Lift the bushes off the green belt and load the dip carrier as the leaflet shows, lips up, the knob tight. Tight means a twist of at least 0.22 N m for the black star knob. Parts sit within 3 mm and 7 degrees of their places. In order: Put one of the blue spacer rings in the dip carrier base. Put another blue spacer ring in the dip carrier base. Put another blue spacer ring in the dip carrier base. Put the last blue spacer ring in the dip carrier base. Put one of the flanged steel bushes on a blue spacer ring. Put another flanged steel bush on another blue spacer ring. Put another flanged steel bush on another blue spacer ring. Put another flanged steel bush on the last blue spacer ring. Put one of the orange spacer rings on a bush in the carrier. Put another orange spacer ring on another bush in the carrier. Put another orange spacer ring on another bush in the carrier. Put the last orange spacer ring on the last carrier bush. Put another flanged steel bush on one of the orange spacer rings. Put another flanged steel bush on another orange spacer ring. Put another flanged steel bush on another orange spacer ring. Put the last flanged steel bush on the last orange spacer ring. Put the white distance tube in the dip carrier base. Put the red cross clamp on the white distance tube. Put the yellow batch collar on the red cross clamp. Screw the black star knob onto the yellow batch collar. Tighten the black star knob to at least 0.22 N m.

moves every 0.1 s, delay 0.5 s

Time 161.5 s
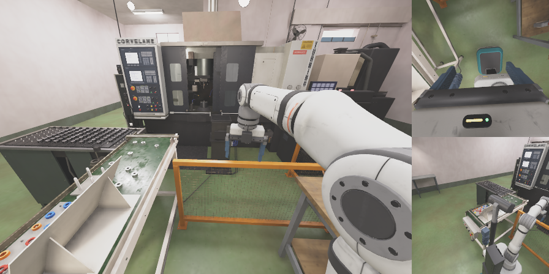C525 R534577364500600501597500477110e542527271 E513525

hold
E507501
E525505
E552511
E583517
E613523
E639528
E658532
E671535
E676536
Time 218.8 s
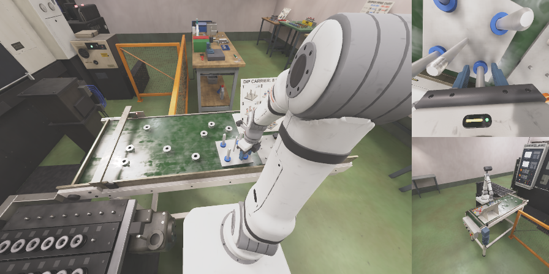C548 R548647349500600500582500557046e536519286 E494548

R466481527499506500500
R459493532499507500500
R456502534500508500500
R455506533500508500500
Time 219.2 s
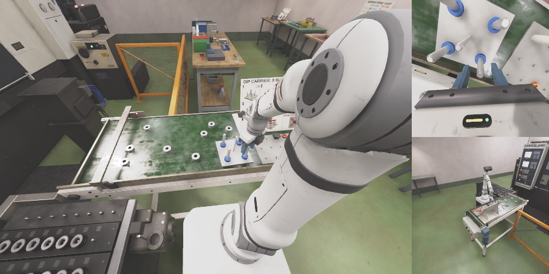C548 R547629349500600500582500557047e533518273 E494548

R456512532500508501500
R457518532500508501500
R459522532501508501500
R459522532501507500500
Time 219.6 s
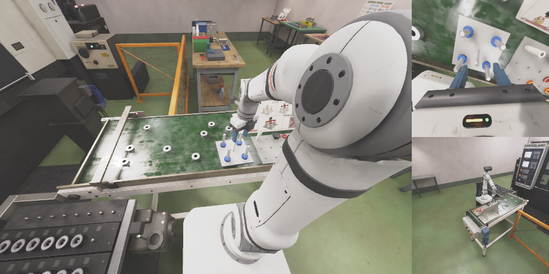C548 R533622360500600500587500550054e532519280 E494548

R459523531501507500500
R461523529500507500500
R470523522500505501500
R481521515501503501500
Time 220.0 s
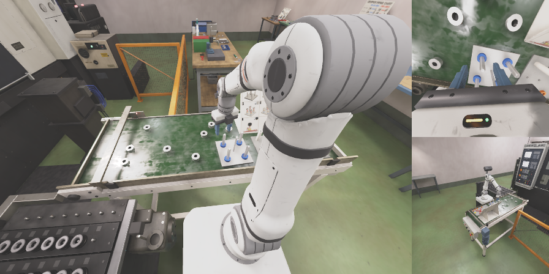C548 R516627373500600499592500540054e528522296 E494548

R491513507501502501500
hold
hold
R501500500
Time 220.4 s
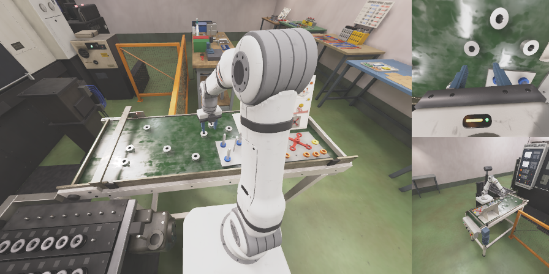C548 R500636385501600499595499531054e520528311 E494548

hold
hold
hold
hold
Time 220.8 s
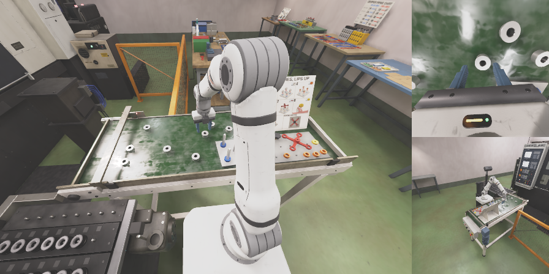C548 R496641387500600500596500529054e519530314 E494548

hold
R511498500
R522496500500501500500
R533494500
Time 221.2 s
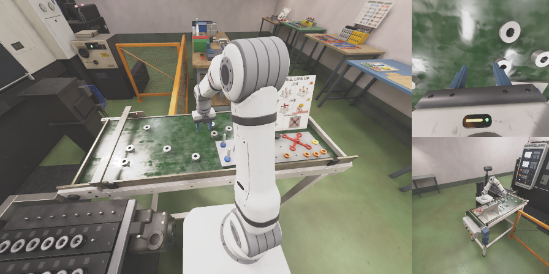C548 R496641388500600500596500529054e519530314 E494548

R536495500500502500500
R531500501
R523505501
R511506500
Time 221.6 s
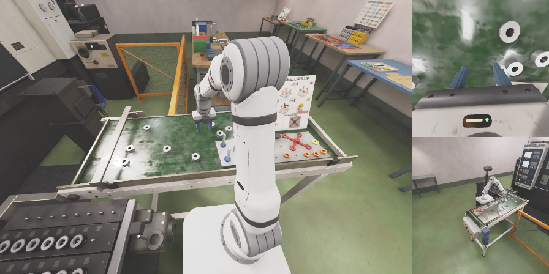C548 R499640388500600500596500529054e521529313 E494548

hold
hold
R500499500
hold
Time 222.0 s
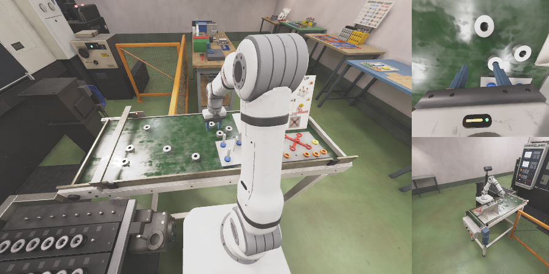C548 R512639388499600500596501526054e525528313 E494548

hold
R507498500500501500500
R513496501500502500500
R515498501500502500500
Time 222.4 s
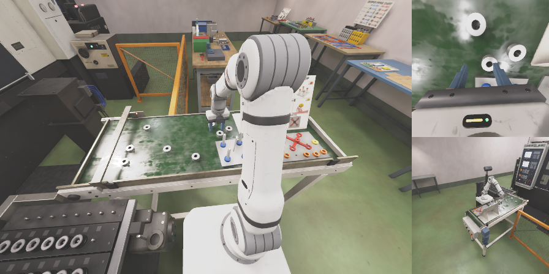C548 R514640388500600500596500527054e526528313 E494548

R512502501
R507504500500501500500
hold
hold
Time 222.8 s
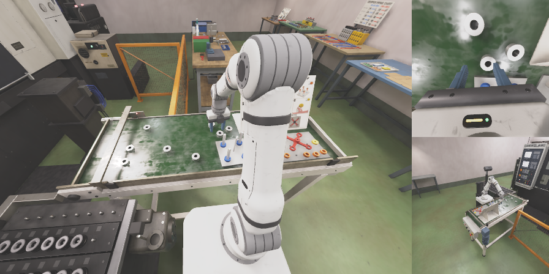C548 R515640388500600500597500526054e526528313 E494548

hold
hold
R500510500
R499520499
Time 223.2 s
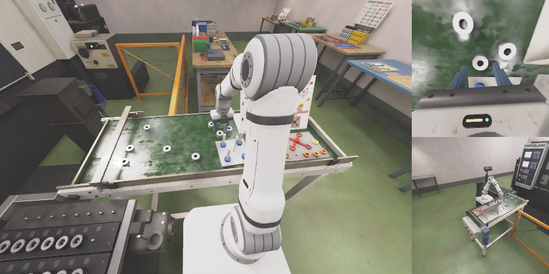C548 R519641388500600500597500524054e528528313 E494548

R499525499
R500520500
R500511500
R500504500
hold
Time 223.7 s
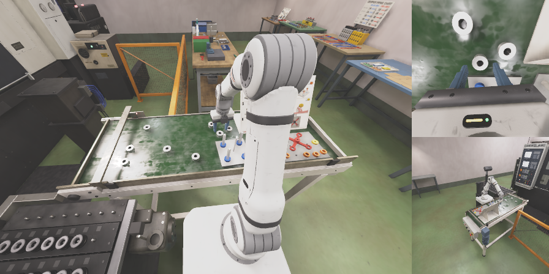C548 R519643388500600500597500524054e528529315 E494548

R500500499500500500460
R500499500500500500460
R500499500500500500460
hold
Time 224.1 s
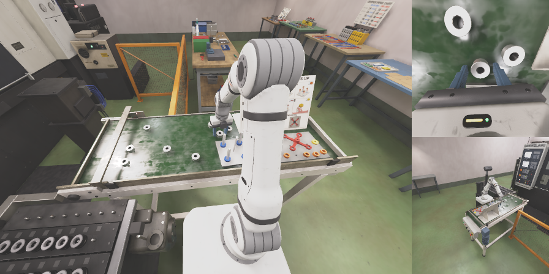C548 R519650388500600500597500524054e527531318 E494548

R500500500500500500460
R500500500500500500461
R500498500
R500487500
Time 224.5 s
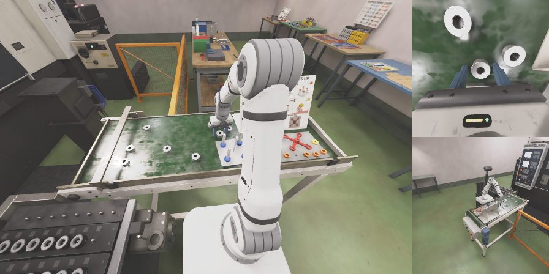C548 R519650388500600500597500524046e527531318 E494548

R500474500
R500465500
R500467500
R500478500
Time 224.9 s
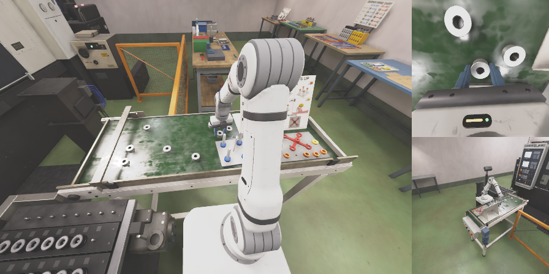C548 R519650388500600500597500524039e527531318 E494548

hold
hold
hold
hold
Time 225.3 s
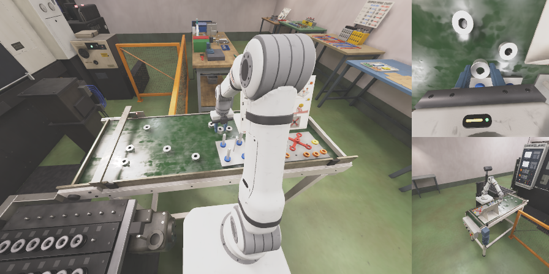C548 R519638388500600500597500524039e528527312 E494548

R501490493
R502479486
R503468478
R504464474
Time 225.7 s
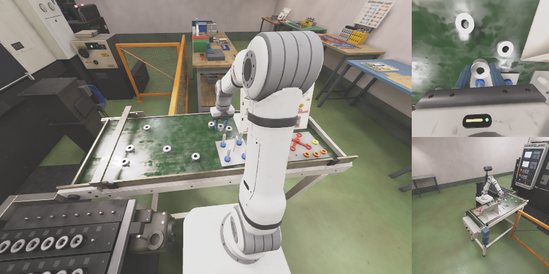C548 R519636388500600500597500524039e528527310 E494548

R505469468
R505479465
R504493469
R503504479
